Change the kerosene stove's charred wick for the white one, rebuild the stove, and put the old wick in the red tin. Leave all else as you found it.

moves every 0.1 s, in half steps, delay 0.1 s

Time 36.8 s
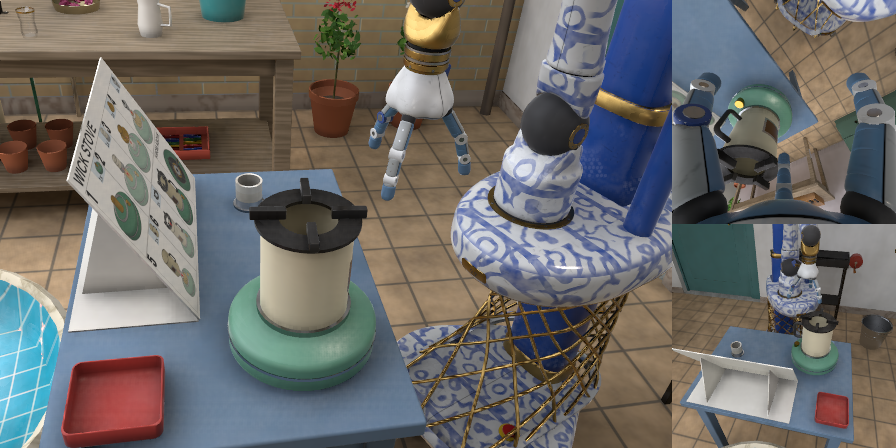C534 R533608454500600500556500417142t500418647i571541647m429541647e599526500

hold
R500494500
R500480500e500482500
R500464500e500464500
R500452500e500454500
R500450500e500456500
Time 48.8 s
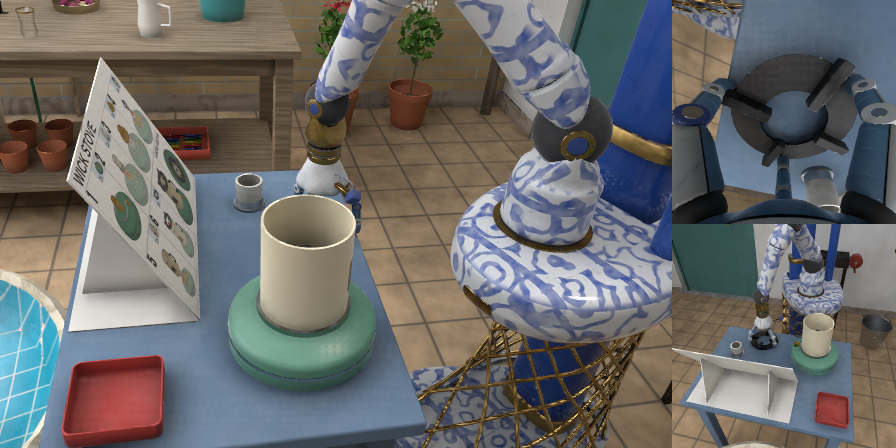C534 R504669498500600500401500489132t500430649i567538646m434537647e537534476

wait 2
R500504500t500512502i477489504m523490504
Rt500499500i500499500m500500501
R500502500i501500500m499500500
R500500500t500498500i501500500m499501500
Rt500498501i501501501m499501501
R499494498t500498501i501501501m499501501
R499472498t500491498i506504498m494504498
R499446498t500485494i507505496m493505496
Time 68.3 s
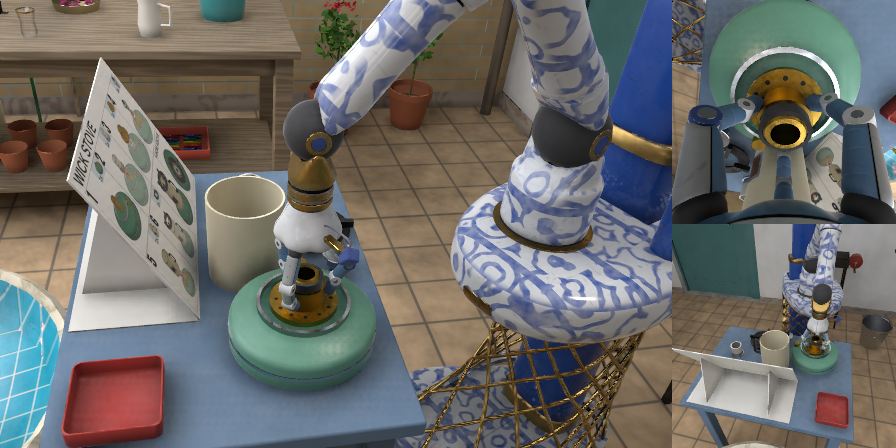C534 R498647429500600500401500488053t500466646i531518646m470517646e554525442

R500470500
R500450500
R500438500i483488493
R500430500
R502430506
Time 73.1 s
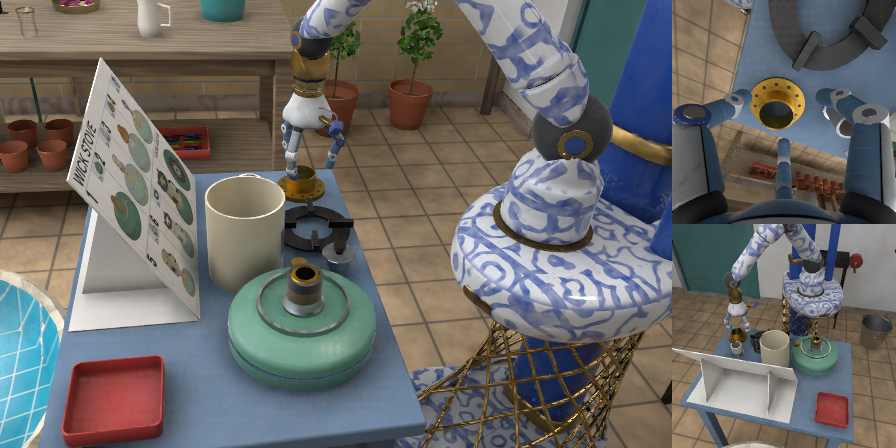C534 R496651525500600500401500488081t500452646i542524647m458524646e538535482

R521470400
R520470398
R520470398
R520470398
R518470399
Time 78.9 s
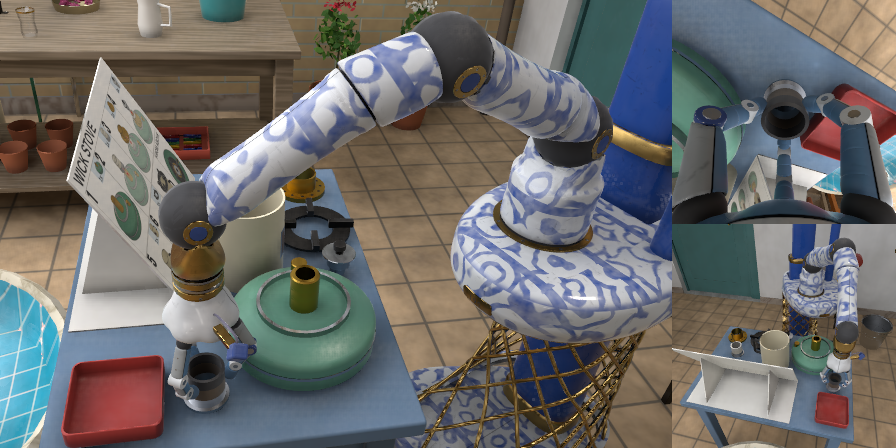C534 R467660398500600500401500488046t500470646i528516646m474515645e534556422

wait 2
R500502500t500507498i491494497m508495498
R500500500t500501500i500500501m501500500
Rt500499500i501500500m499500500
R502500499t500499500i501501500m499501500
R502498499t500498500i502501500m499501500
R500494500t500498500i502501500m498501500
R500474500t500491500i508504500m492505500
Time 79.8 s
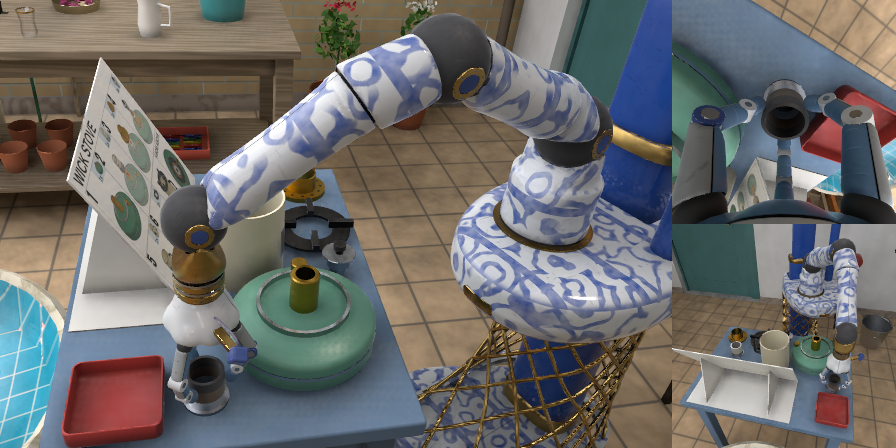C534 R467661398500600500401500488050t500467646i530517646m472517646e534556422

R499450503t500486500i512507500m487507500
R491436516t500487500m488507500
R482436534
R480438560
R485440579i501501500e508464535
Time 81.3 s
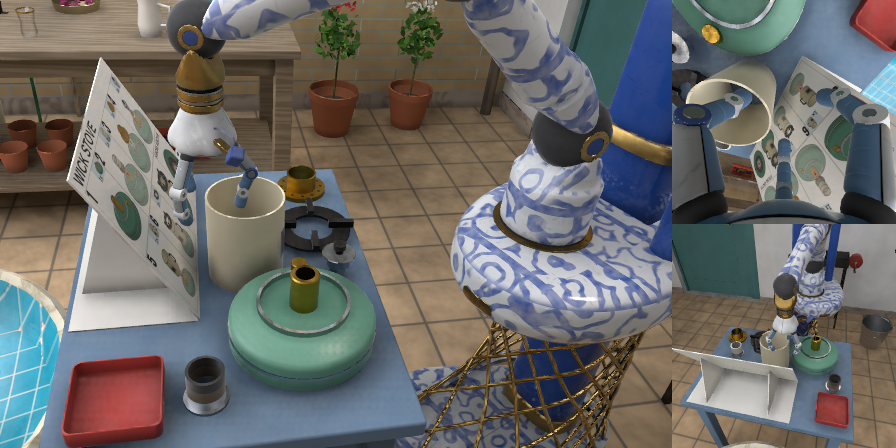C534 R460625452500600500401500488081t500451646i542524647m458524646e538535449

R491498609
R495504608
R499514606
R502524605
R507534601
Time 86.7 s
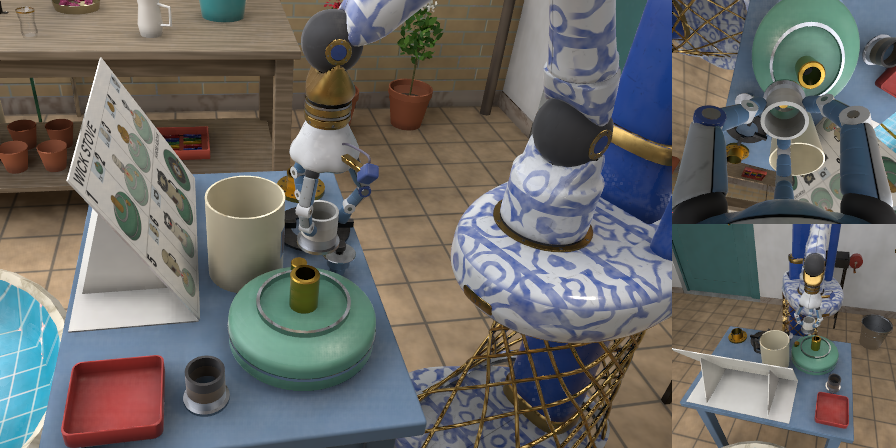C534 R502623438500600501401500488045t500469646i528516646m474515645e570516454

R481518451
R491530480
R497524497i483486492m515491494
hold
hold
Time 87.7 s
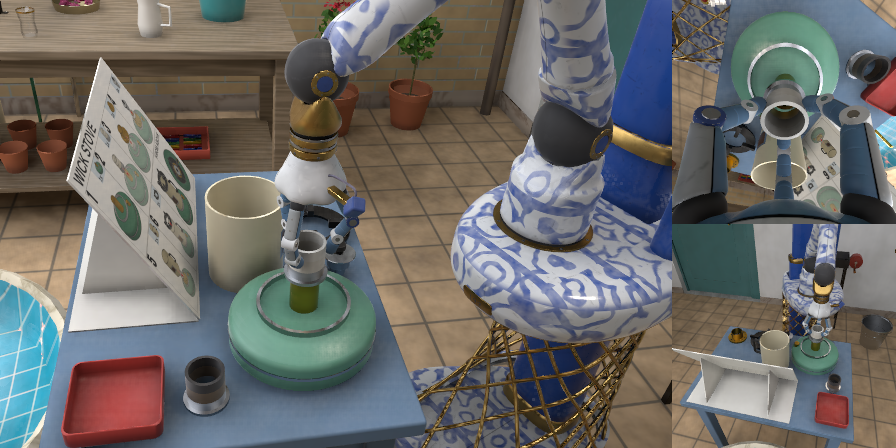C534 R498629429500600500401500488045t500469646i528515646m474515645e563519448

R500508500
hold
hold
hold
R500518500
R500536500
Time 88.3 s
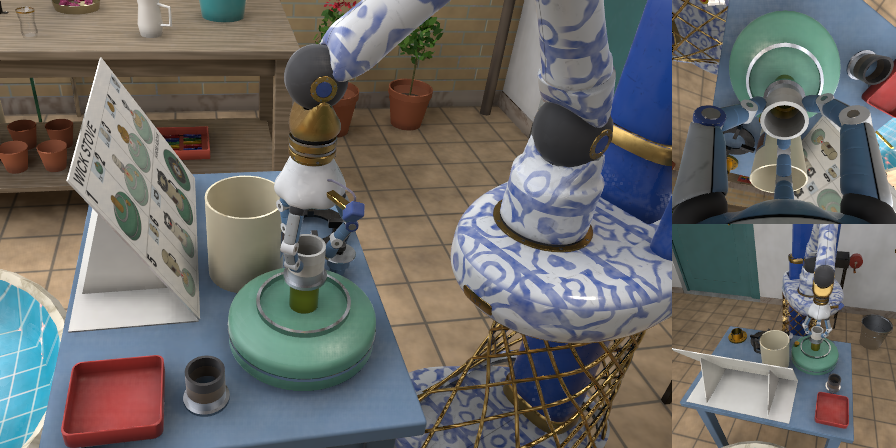C534 R498630429500600500401500488045t500469646i528515646m474515645e562520447

R499548503
R499548503
R501542502
R501532502m513490494
R501518502
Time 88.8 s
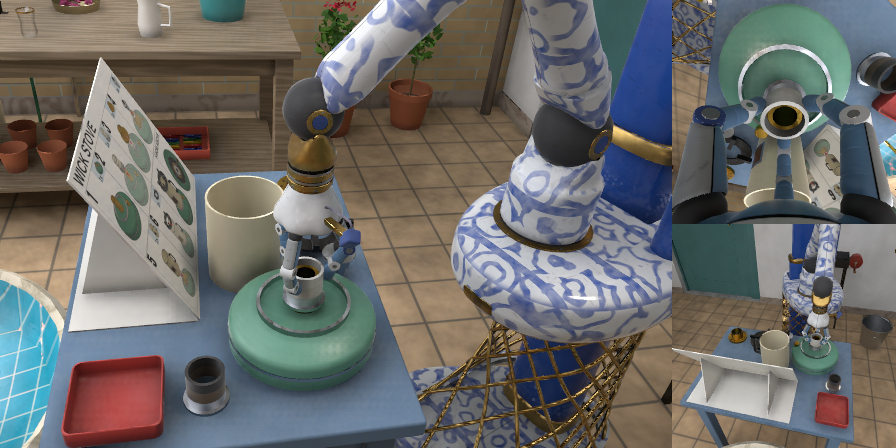C534 R498641429500600500401500488046t500469646i528515646m475515645e557523444

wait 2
Rt500508498i491493497m507495498
R501502502t500500501i499500500m501500500
R501500502t500499500i501500500m499500500
Rt500498500i501500500m498501500
R500500500t500498499i501500500m498501500
R500494500t500497500i502501500m497501500
R500474500t500492500i507505500m492505500
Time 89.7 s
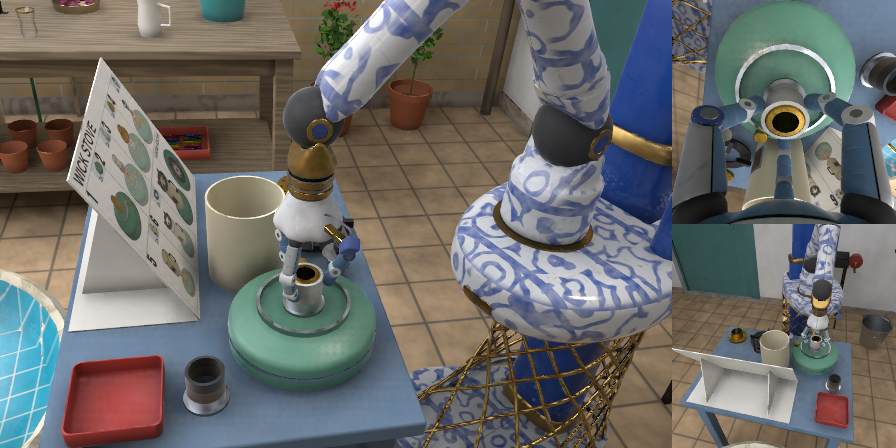C534 R498643429500600500401500488051t500466646i531516646m473516646e556524444

R501452502t500486501i512508500m487507501
R506444513t500482501i515510500m483510501
R514450527t500487500i511507500
R521468556i506504500
R529486583
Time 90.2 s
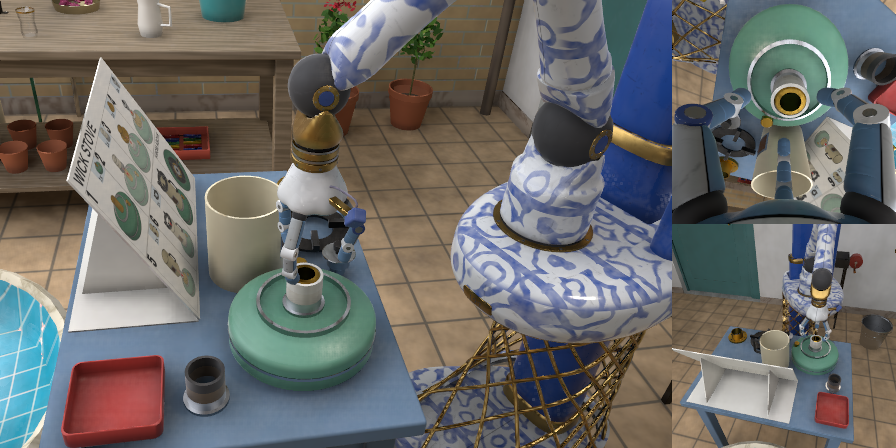C534 R500632432500600500401500488086t500448647i545525647m456525647e562519448

R526500601
R521508605
R513516605
R505520606
R498524604
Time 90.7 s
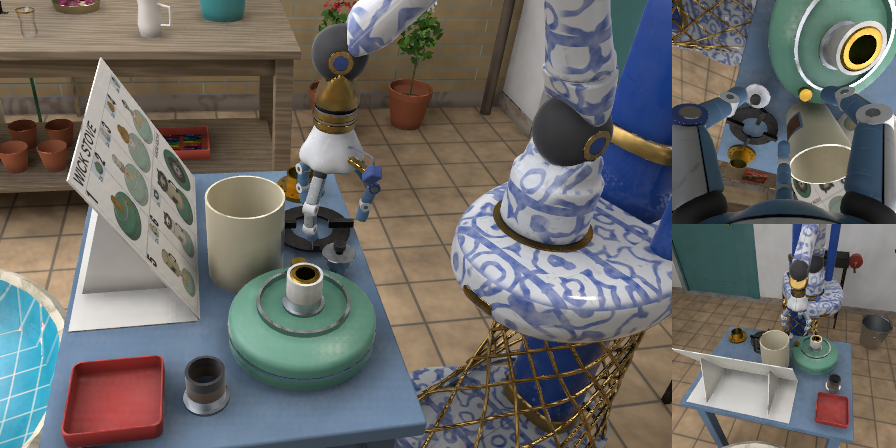C534 R505632457500600500401499488091t500446646i547527647m454527647e567516458

R493526604
R489528603
R485530603
R482532601
R480534602
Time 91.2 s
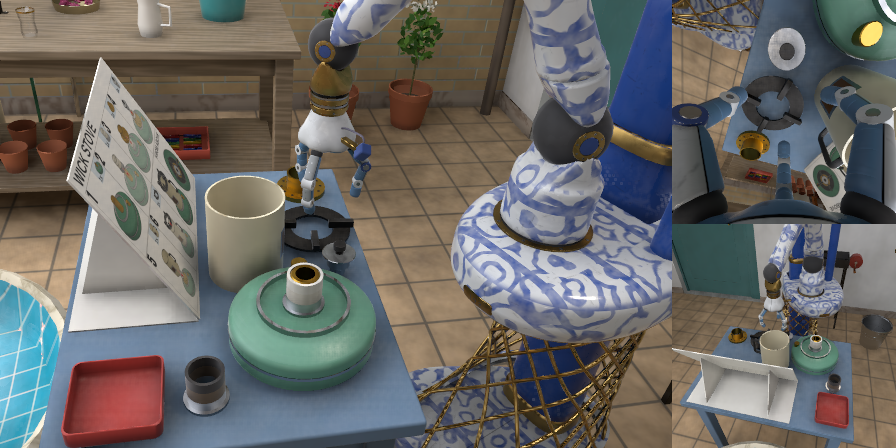C534 R504640485500600499401500488091t500446646i547527647m454527647e558519465

R478534601
R475532600
R476530601
R476528601
R478522601
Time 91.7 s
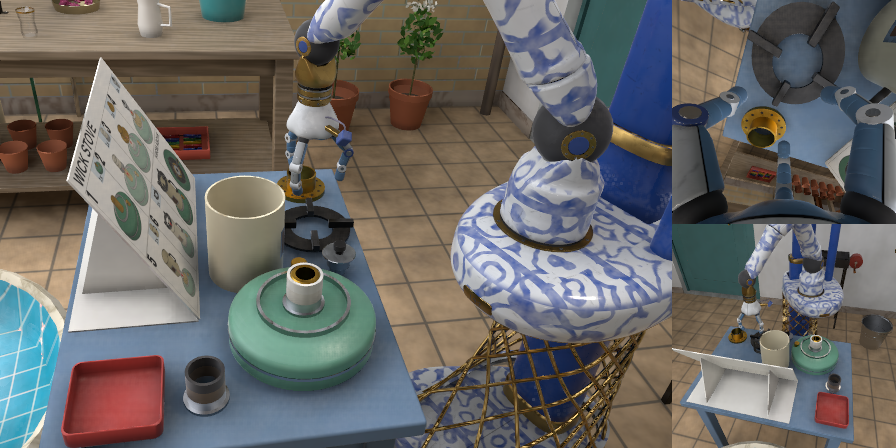C534 R498649512501600499401501488091t500446646i547527647m454527647e544528477

R483520597
R490520575e477534538
R496518550
R498512524
hold
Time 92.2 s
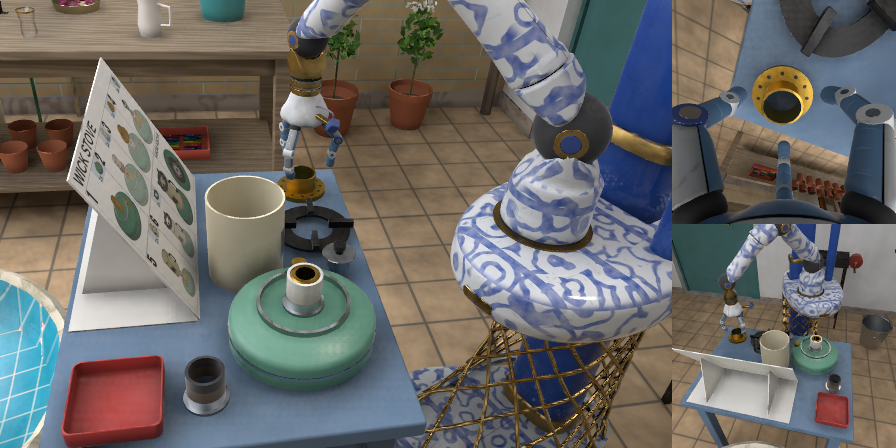C534 R494654534501600499401500488091t500446646i547527647m454527647e537538489

hold
hold
hold
hold
R500512500t500506500i495497500m505497500
R500528500t500512500i490495500m510495500
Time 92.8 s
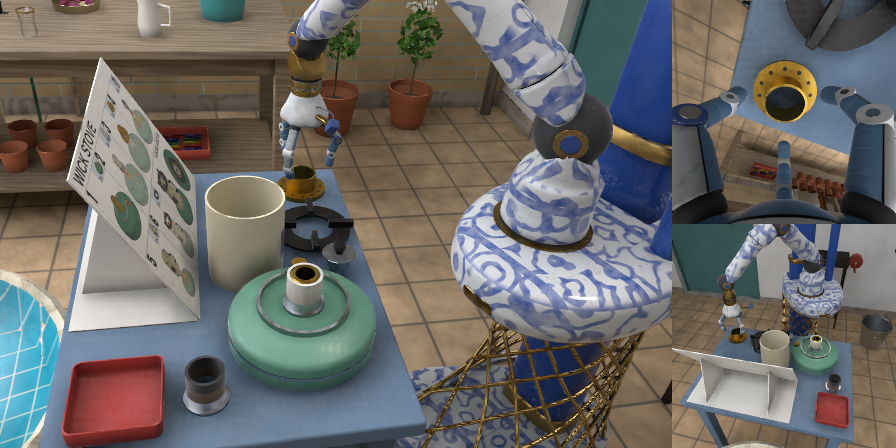C534 R494655534500600500401500488091t500446646i547527647m454527647e537538490

R500538500t500512500i490494500m510494500
R499540498t500512500i490494500m510494500
R499530498t500512500i490494500m510494500
R500518500t500512500i489494500m511494500
R500508500t500504500i493496500m507496500
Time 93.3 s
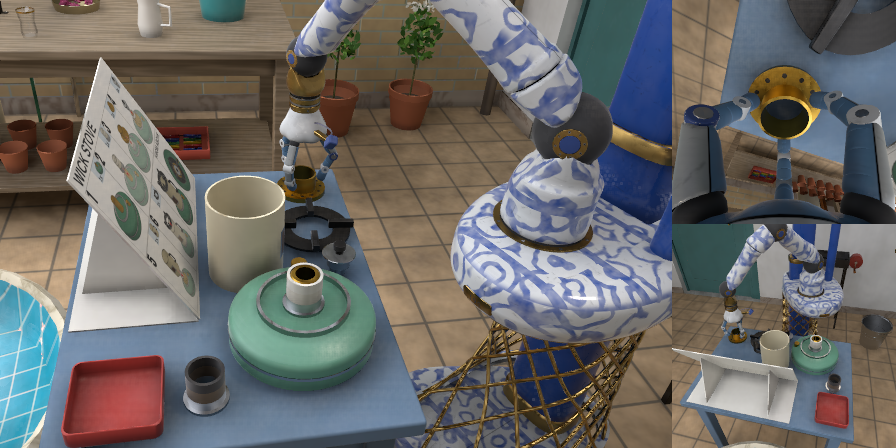C534 R494664534500600500401500488061t500463647i534520647m466520647e533543492

Rt500504499i493496498m505497498
R500502500t500510496i486491494m512493495
Rt500515494i480488491m518490492
Ri481489492
Ri482489493
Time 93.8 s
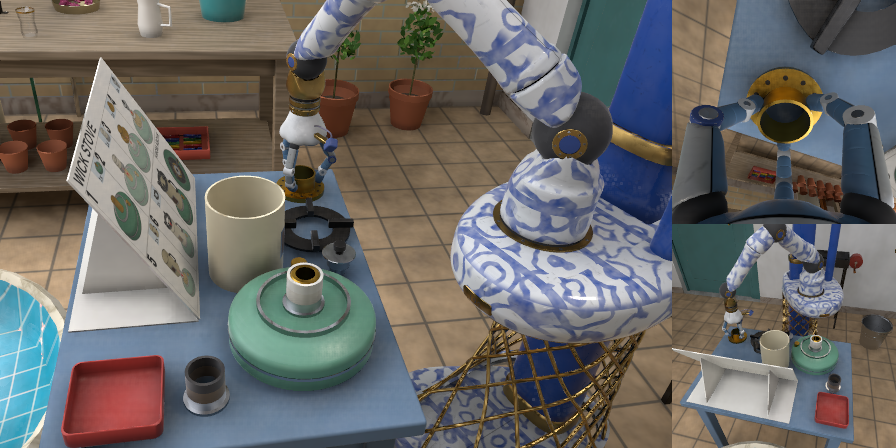C534 R494665534500600500401500488054t500466646i531518646m470517646e533543492

Rm516491494
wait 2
R500484500
R502466499
R513442495
R524426490
R534416471i483488493
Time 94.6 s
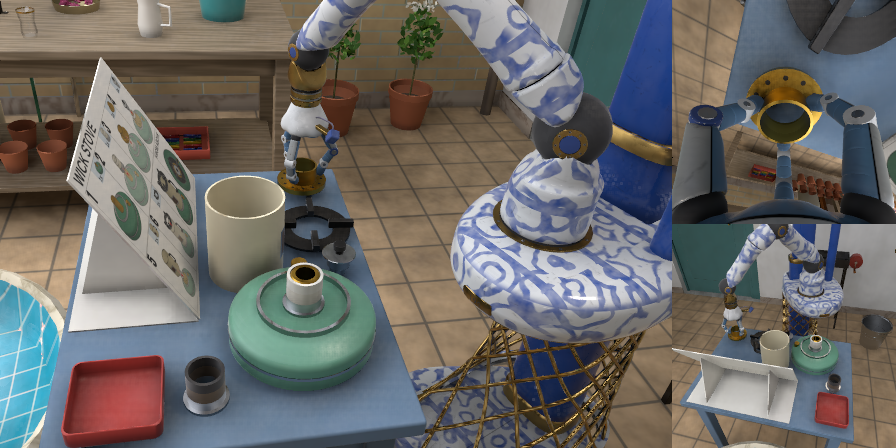C534 R495660534500600500401500488053t500466646i531518646m470517646e536539490

R541418448
R539430423
R533446406
R525462394
R519472390
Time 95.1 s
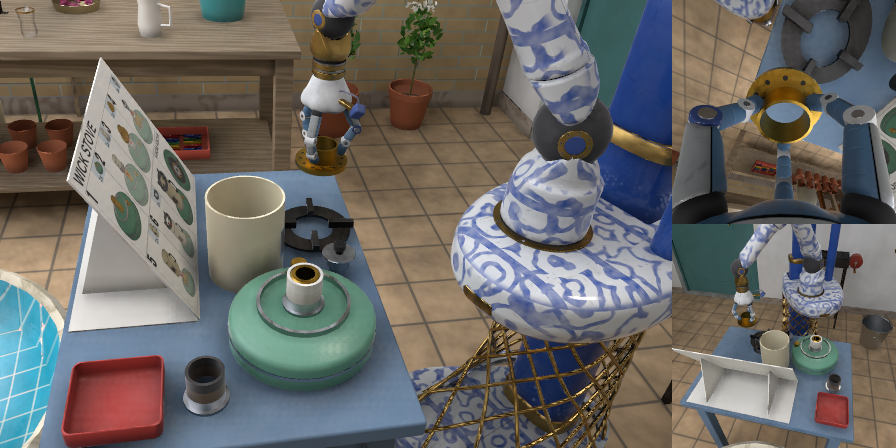C534 R504639519499600501401499488053t500466646i531518646m470517646e552523478

R514478387
R512482386
R507484385
R505484386
R503484385
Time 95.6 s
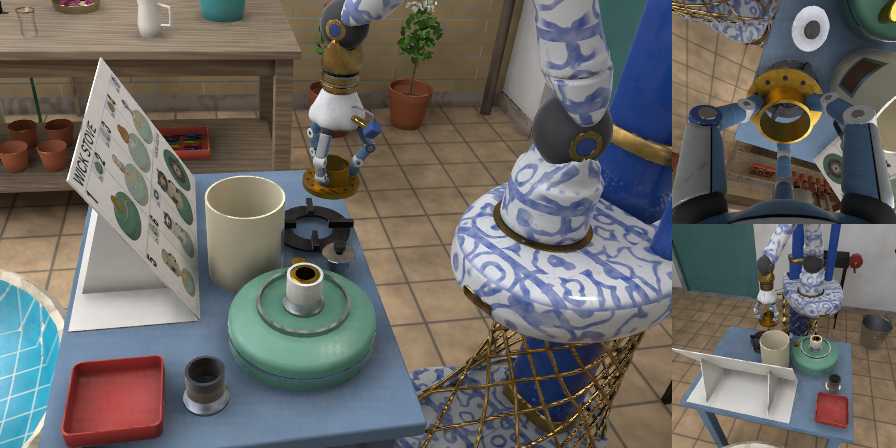C534 R508633489500600501401500488053t500466646i531518646m470517646e565516467

R501484386
R497484387t500514496i483487493m517492494
R495482387
R493480388
R489480388
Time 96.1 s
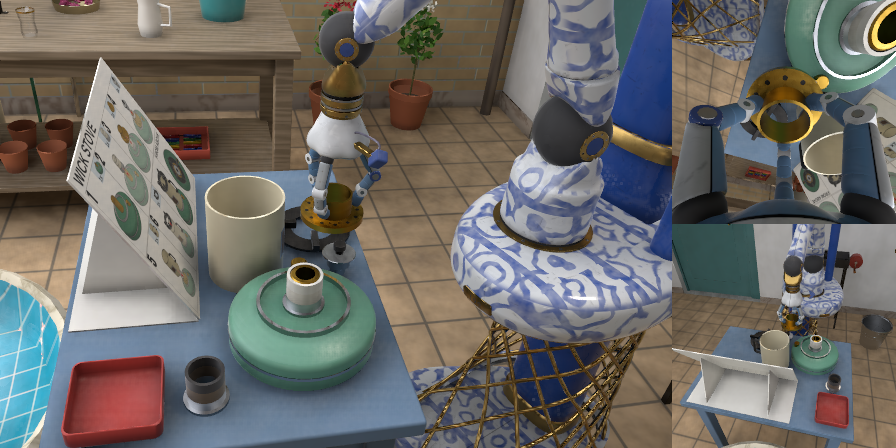C534 R507629459500600501401500488053t500466646i532517646m471517646e571515460

R481480390
R475484397
R468500420
R464518445m515491494
R474532473
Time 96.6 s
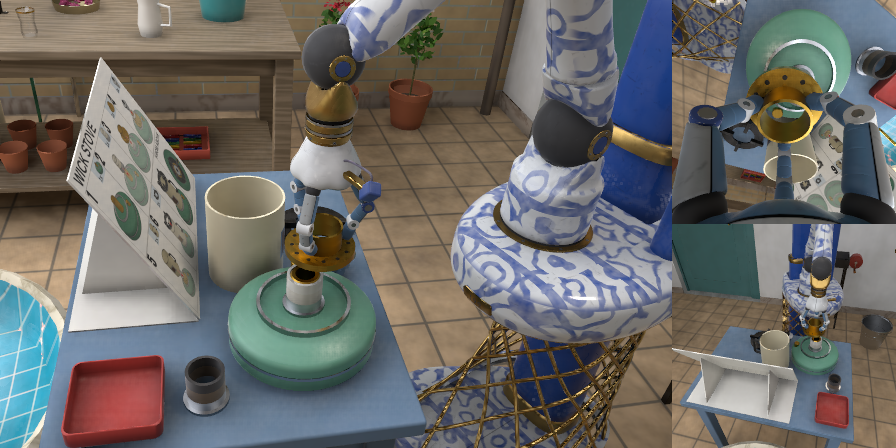C534 R502626432500600501401500488054t500466646i532517646m471517646e567517452

R489538491
R496524501
R499508503
R501500502
hold
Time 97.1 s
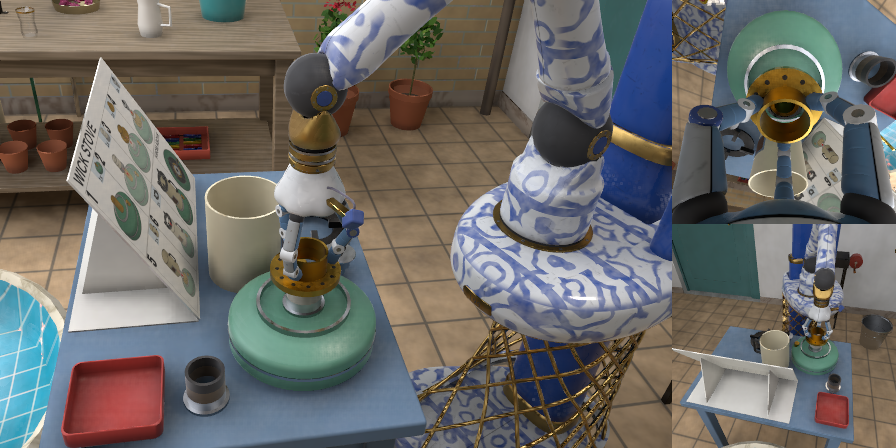C534 R498632429500600500401500488053t500465646i532517646m471517646e561520448

R500500500
R500504500
R501508502
R501510502
R500508500
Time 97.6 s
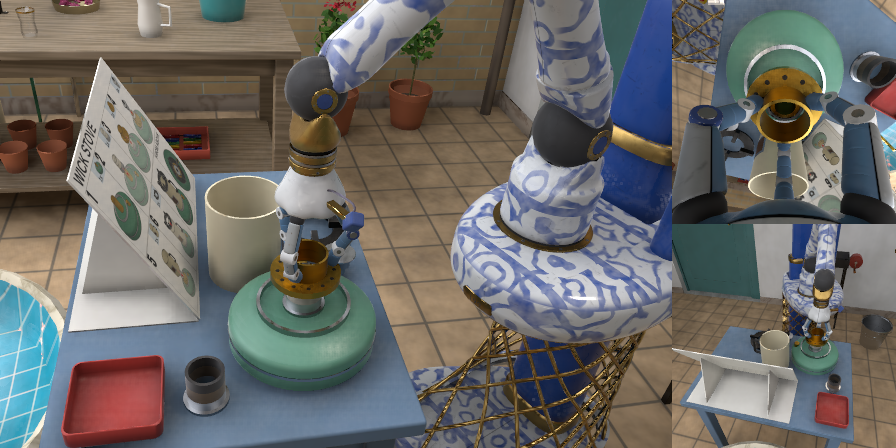C534 R498634429500600500401500488053t500465646i532517646m471517646e560520448

R500508500
R500508500
hold
hold
Rm514491495
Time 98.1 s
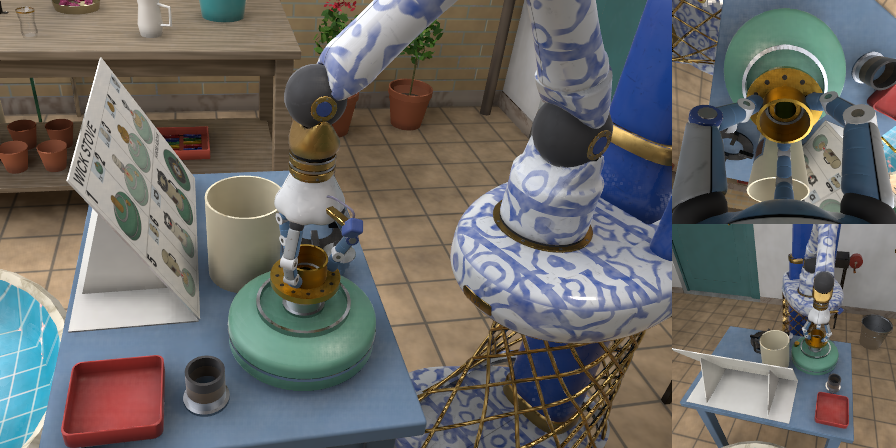C534 R498636429500600500401500488053t500465646i532517646m471517646e559521447

hold
R500502500
R500514500
R498530501
R498540501
R500540500
R503534501
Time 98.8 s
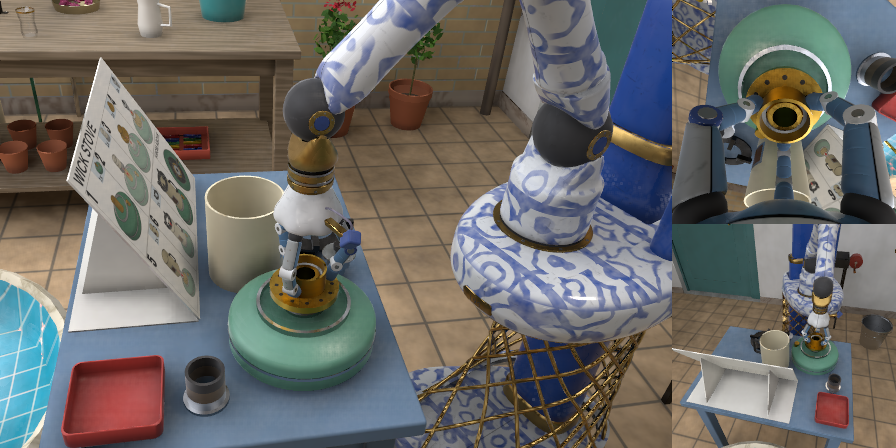C534 R498641429500600500401500488053t500465646i532517646m471517646e556523446

R500526500
R500516500
hold
hold
Rt500507498i491494497m507495498
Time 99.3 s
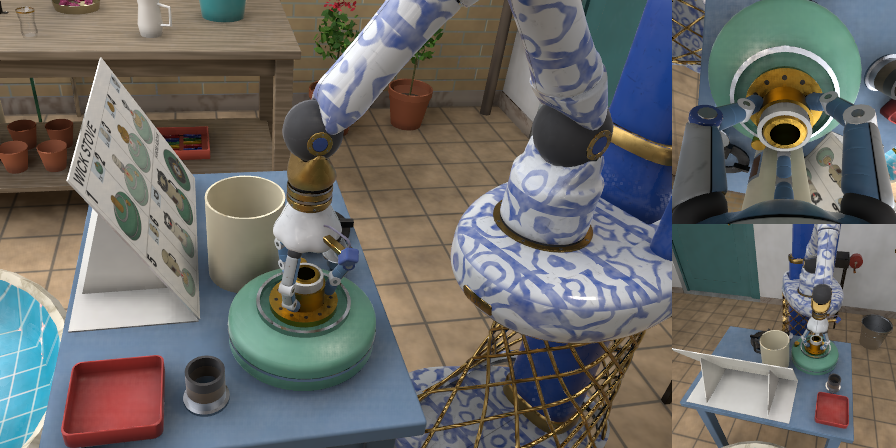C534 R498647429500600500401500488054t500465646i532517646m471517646e553525444

R502500499t500499500i500499500m501500500
R502498499i501500500m499500500
Rt500498500i501500500m499501500
R500498500t500498500i501501500m498501500
R500494500t500498500i502501500m498501500
R500474500t500493500i507505500m493504500
R500454500t500493500i506504500m493504500
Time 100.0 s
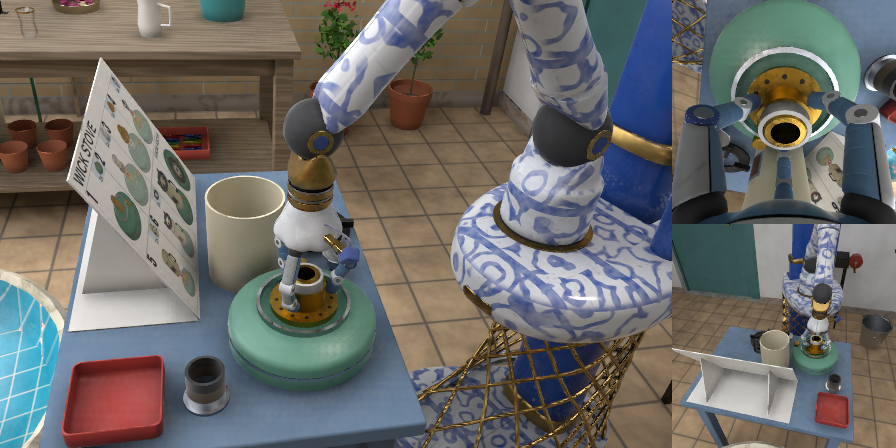C534 R498646429500600500401500488060t500462646i535519646m468518646e553525445

R500442500i504503500
R500444500
R498464501
R499488503i500501500
hold
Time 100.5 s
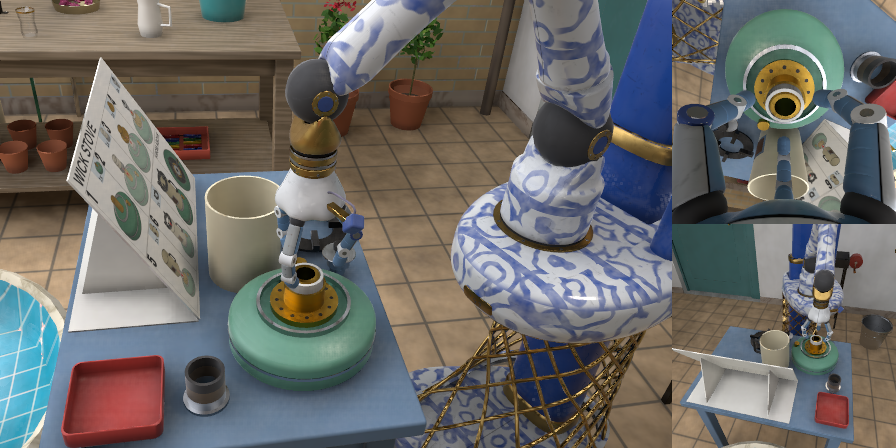C534 R498634429500600500401500488073t500455646i540522646m462522646e560521448

R500500500
R503498501t500502500i498499500m502499500
R510490516t500508500i493496500m507496500
R519480536t500512500i490494500m510494500
R529482560t500512500i490494500m510495500
R535492577t500502500i497498500m503499500
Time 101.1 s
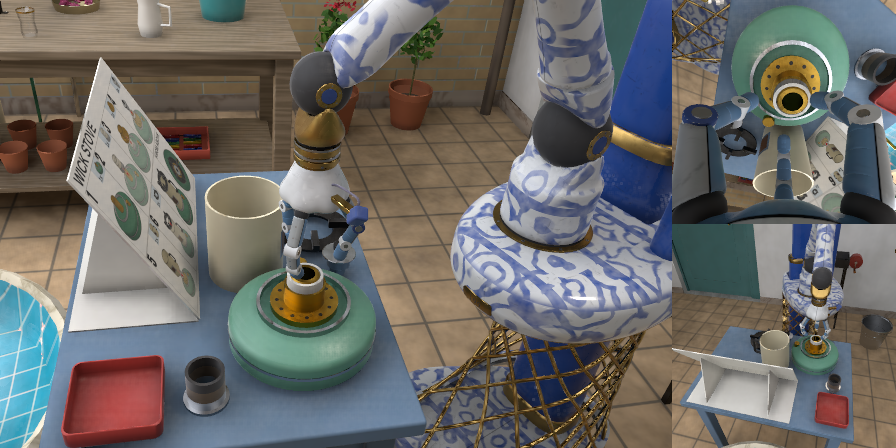C534 R500632432500600500401500488061t500462646i534520646m467519646e563519450

R532506580t500506499i491495498m509495498
R525520574t500502500i497499500m502499500
R523536573t500505499i494497499m505497499
R524550576t500500501i501501501m498501501
R524556576
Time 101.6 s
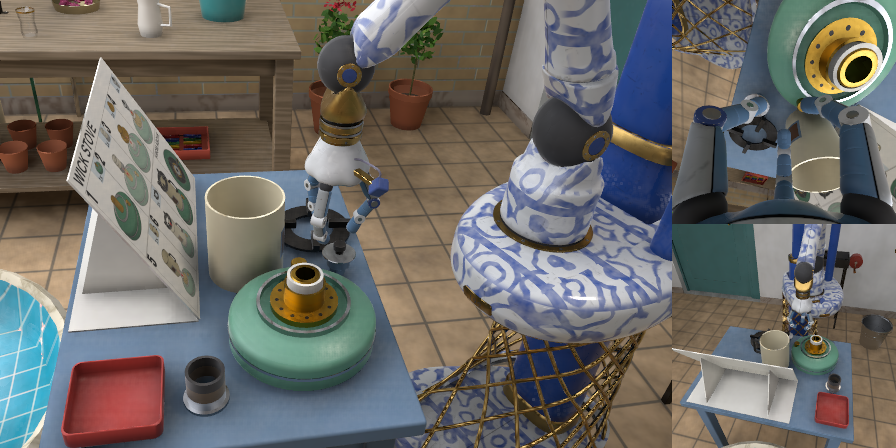C534 R508635452500600500401500488043t500470646i526515646m475515646e567516458

R522556571i502501501m498501501
R514548552
R507540533
R505522513
hold
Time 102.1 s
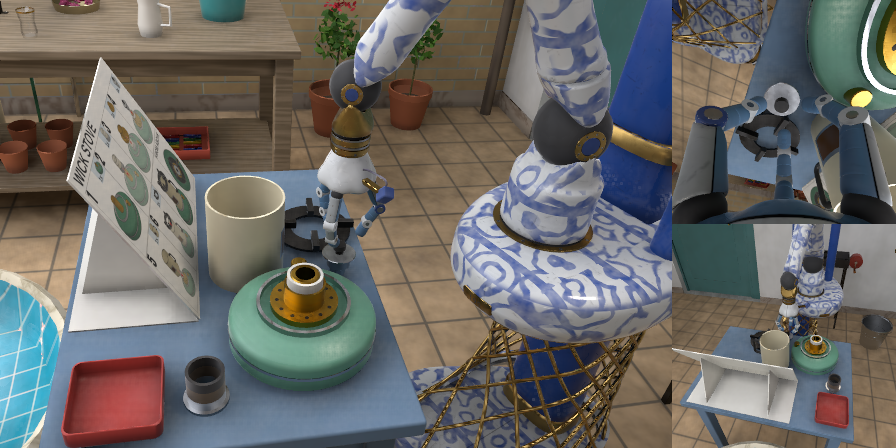C534 R513649468500600500401500488046t500469647i527516647m473516646e559519461

R500500500
hold
R498502501t500503500i498498500m502499500
R501510502t500506500i496497500m504498500
R499522503
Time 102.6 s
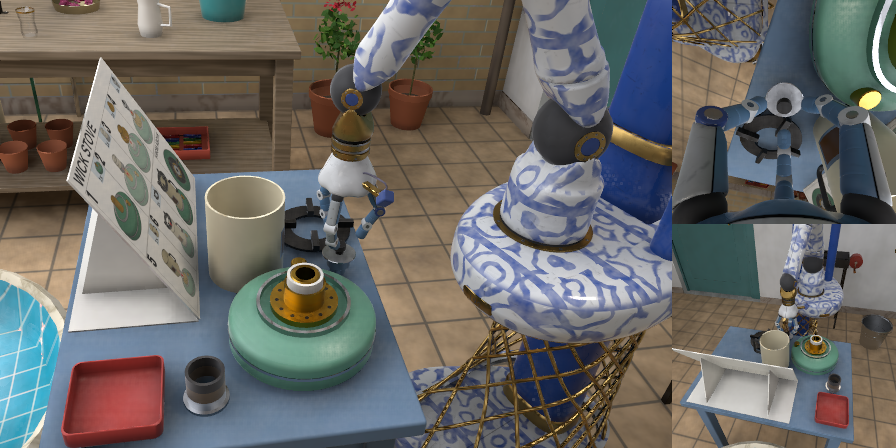C534 R513650468500600500401500488045t500470647i527515647m473516646e558519461

R499530503t500506500i496498500m504498500
R499532503t500505500i496498500m504498500
R500524500t500505500i496498500m504498500
R500514500t500505500i496498500m504497500
Rt500505500i496498500m504497500
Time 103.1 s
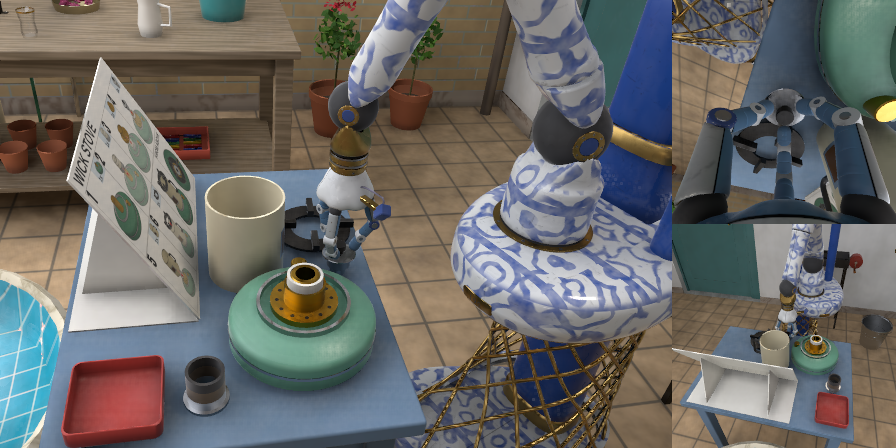C534 R513657469500600500401500488030t500479647i521512647m479513646e552523461

Rt500505500i496498500m504497500
Rt500505500i496497500m504498500
Rt500505500i496497500m504498500
Rt500501500i499500500m502499500
Rt500504498i495498498m504497498
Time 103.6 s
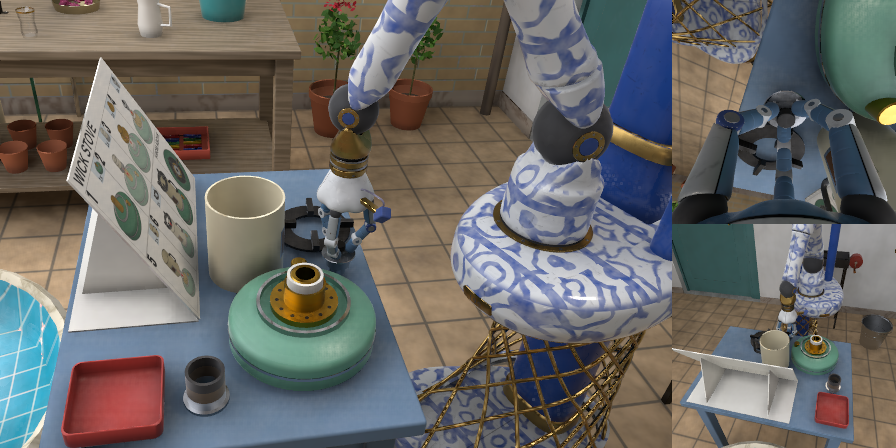C534 R513658469500600500401500488019t500485647i516509647m484510647e551523461

Rt500507496i491495495m508495495
Rt500510495i488493494m511493494
Rt500509496i489493494
R500500500t500508496
hold
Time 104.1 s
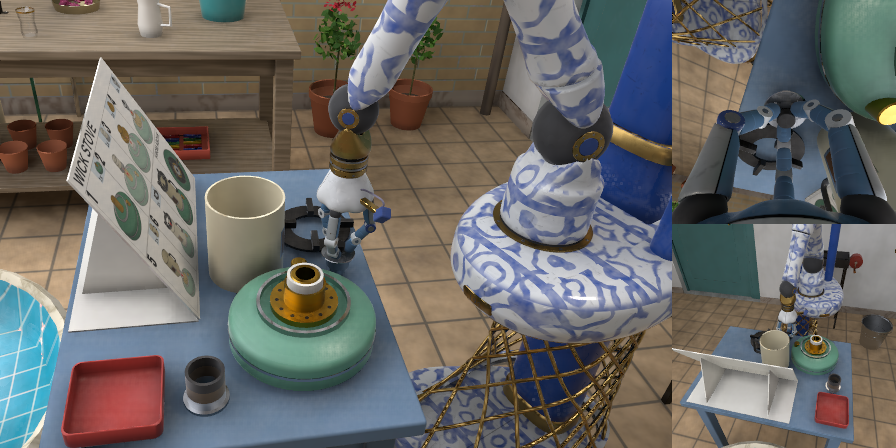C534 R513658469500600500401500488017t500486646i515509647m485509646e551523461

hold
R500486500
R500470500
R499446498
R494424496
R488410483
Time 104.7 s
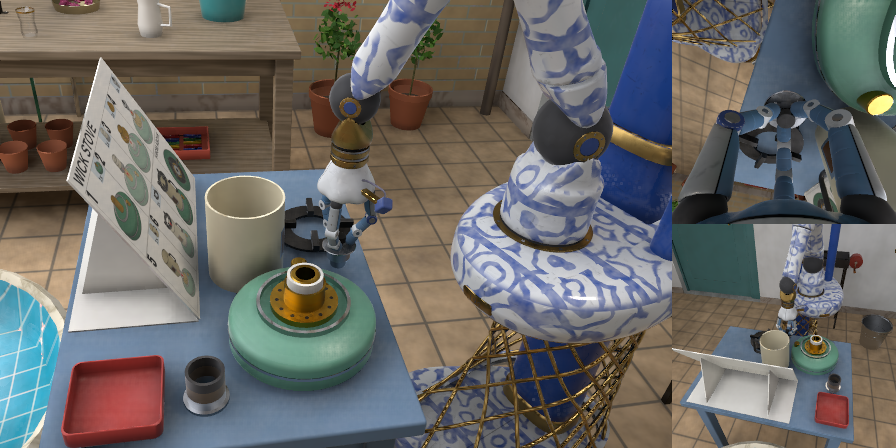C534 R513651469500600500401500488017t500486646i515509646m485509646e557520461

R483404468
R477408451
R472418436
R468432420
R471446409
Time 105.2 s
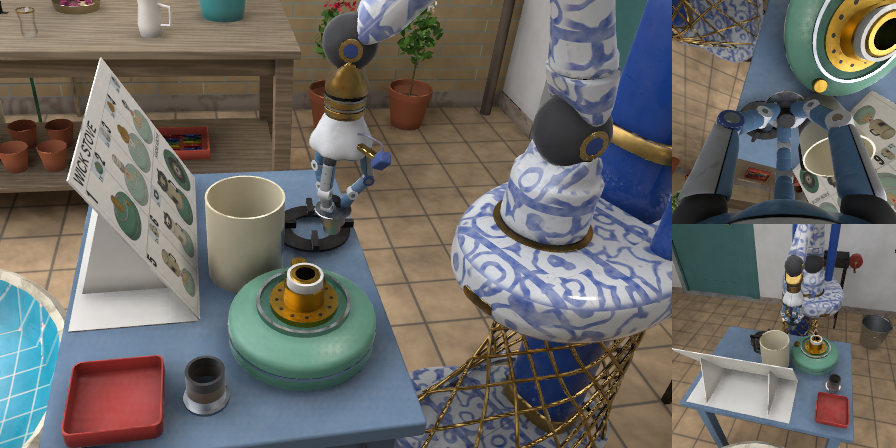C534 R508628459499600500401499488017t500486646i515509646m485509646e572514461

R472462402
R476478398
R477494409
R481506426
R487522456
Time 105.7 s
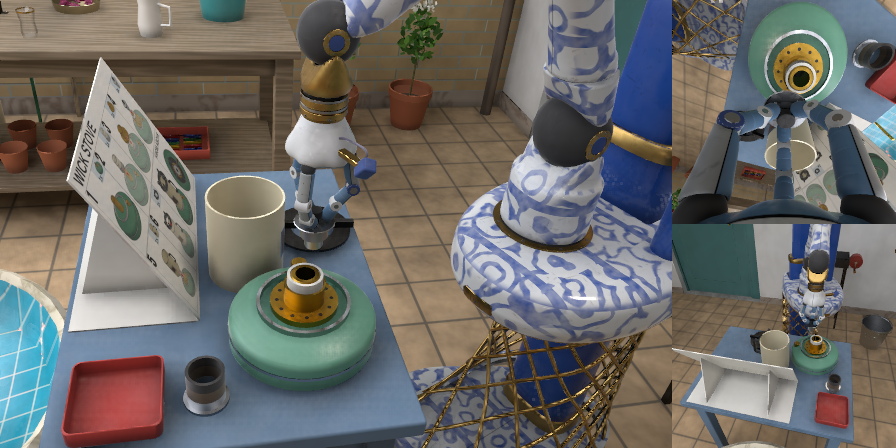C534 R500619434500600501401500488017t500486646i515509646m485509646e569516454

R496532482
R501524497
R500508500
hold
hold
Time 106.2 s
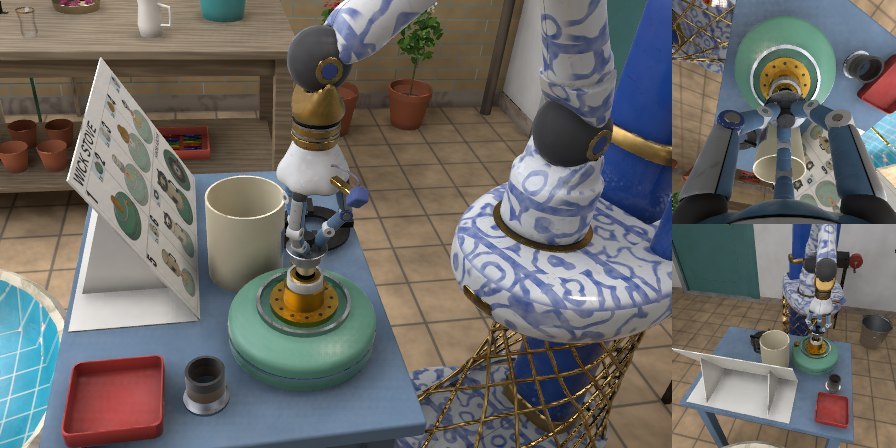C534 R499624428500600500401500488017t500486646i515509646m485509646e565518451

R501500502
R503504501
R503506501
R502508499
R500510500
R500512500
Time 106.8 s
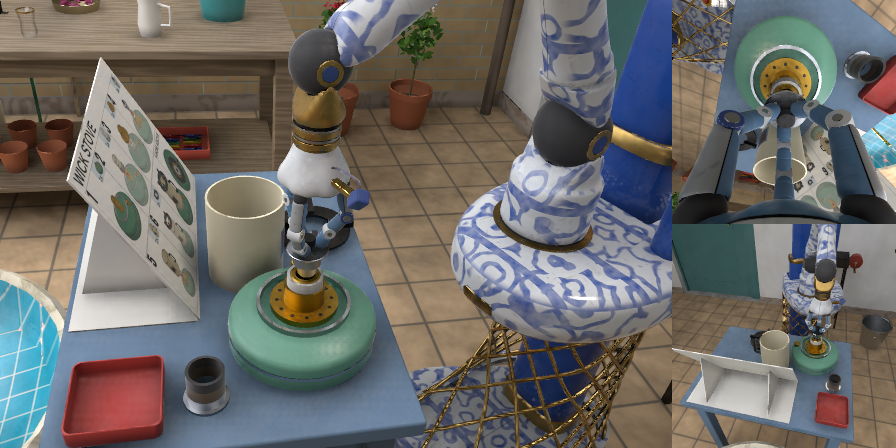C534 R499626428500600500401500488017t500486646i515509646m485509646e564518451

R500510500
R500510500
R500510500
R500510500
R500512500
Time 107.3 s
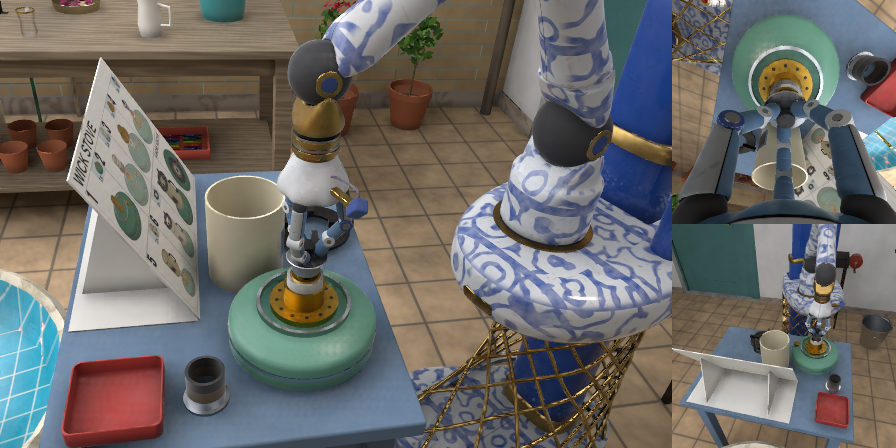C534 R499629428500600500401500488017t500486646i515509646m485509646e563519450

R500510500
R500506500
R500500500
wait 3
Ri489495494m511495494
hold
Rt500506497i491496496m509496496
R500498500t500502499i497498499m503498499
Rt500499500i501500500m499500500
R500498500t500499500
Rt500498500i501501500m498501500
R500496500t500498500i502501500m498501500
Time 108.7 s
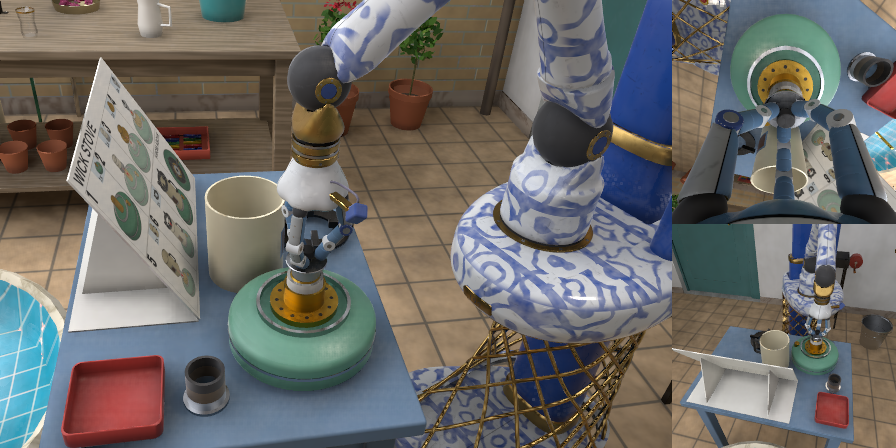C534 R499630428500600500401500488020t500485647i517509647m483510646e562519449

R500494500t500494500i504503500m496503500
R500478500t500488500i509505500m491505500
R501460502t500484500i513507500m487508500
R494452513t500482500i516509500m484509500
R484456527t500482500i517510500m483510500
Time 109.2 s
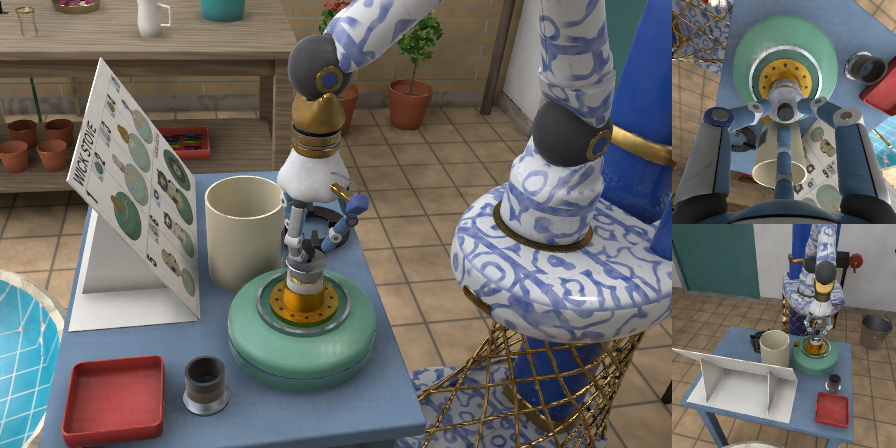C534 R499626428500600500401500488040t500473647i524514647m475514646e564518451

R468470547t500482500i517510500m483510500
R453484567t500482500i517510500m483510500
R445498580t500481500i516510500m483510500
R446506582t500481500i516509500m484509500
R446508582t500482500i516509500m484509500
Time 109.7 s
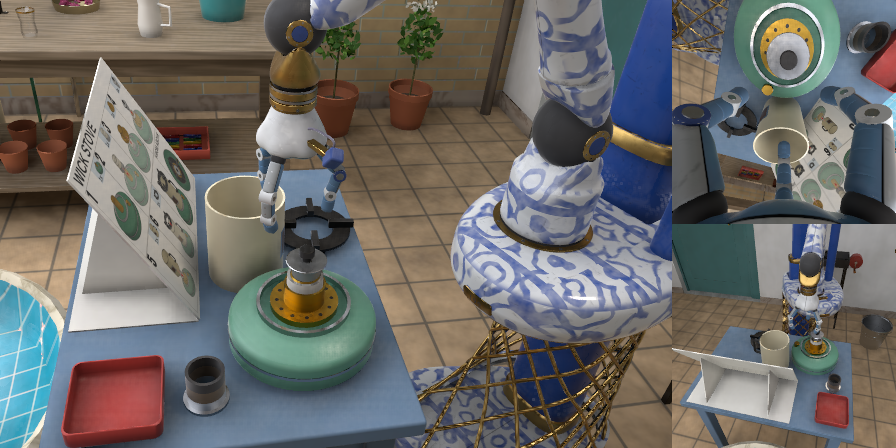C534 R490619442500600500401500488096t500445647i549528647m451529647e562519454

R445512585t500482500i516509500m484509500
R446518582t500484499i516509497m484509497
R450524575t500488498
R464528555t500492498m495503498
R479532532t500495498
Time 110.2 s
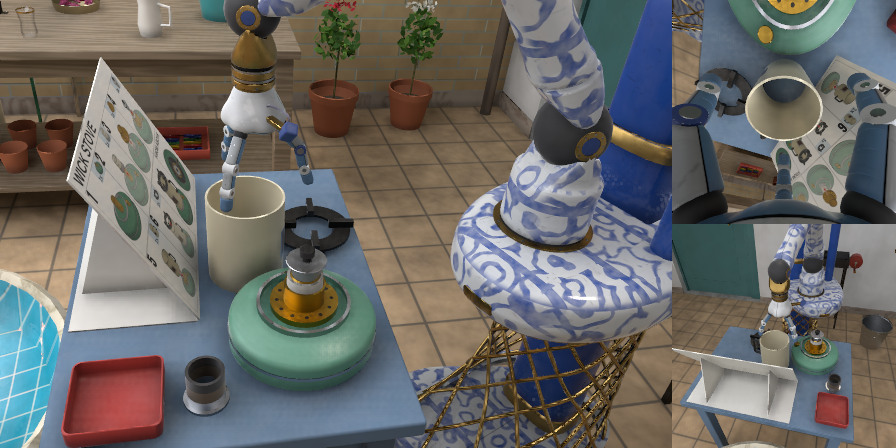C534 R476623464501600500401501488142t500418646i572542645m427542645e549525459

R492522513
Rt500500499
Rt500501500
hold
R500502500t500505502i499500501m504498502
